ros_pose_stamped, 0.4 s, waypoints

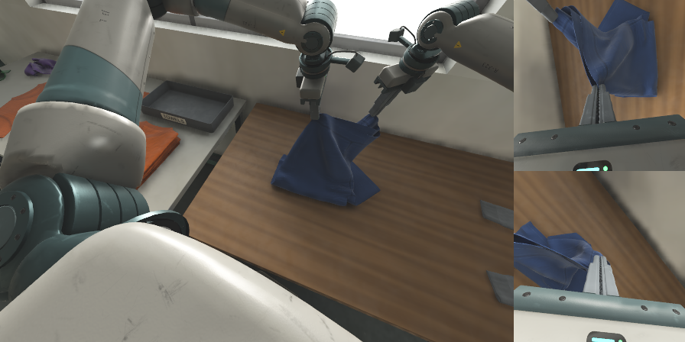R 768 -10 1039, 23 11 -97, 75 -65 10, 2. L 632 146 1051, 33 -11 -94, -93 -22 -30, 3. Base. Head 32 54. Camera 119 40 1429, 50 31 -81, 53 -85 0
right_pose: {position: {x: 0.7677, y: -0.0099, z: 1.0387}, orientation: {x: -0.900, y: -0.418, z: -0.126, w: 0.001}}
right_gripper: {position: 0.0019}
left_pose: {position: {x: 0.6323, y: 0.1463, z: 1.0510}, orientation: {x: -0.764, y: 0.620, z: -0.166, w: 0.062}}
left_gripper: {position: 0.0025}
base: {forward: 0.0000, left: 0.0000, turn_left: 0.000}
head: {pan: 0.558, tilt: 0.941}

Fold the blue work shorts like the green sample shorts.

right_pose: {position: {x: 0.7690, y: -0.0091, z: 1.0386}, orientation: {x: -0.900, y: -0.418, z: -0.126, w: 0.001}}
right_gripper: {position: 0.0000}
left_pose: {position: {x: 0.6322, y: 0.1463, z: 1.0511}, orientation: {x: -0.764, y: 0.620, z: -0.166, w: 0.062}}
left_gripper: {position: 0.0002}
